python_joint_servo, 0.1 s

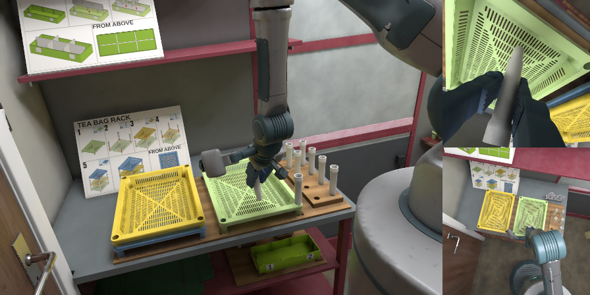R joints -7 49 129 14 -29 -5, 537 37 134, 50 -5 -86, 4 100 -4, 19. Torso joints 409. Base. Camera -104 452 612, 81 -41 -42, -49 -87 -10
arm.servo_j([-0.131, 0.850, 2.259, 0.250, -0.498, -0.086])
arm.gripper.move(0.019)
torso.move(0.409)
base.move(0.000, 0.000, 0.000)

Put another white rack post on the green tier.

arm.servo_j([-0.219, 0.847, 2.219, 0.208, -0.411, -0.081])
arm.gripper.move(0.000)
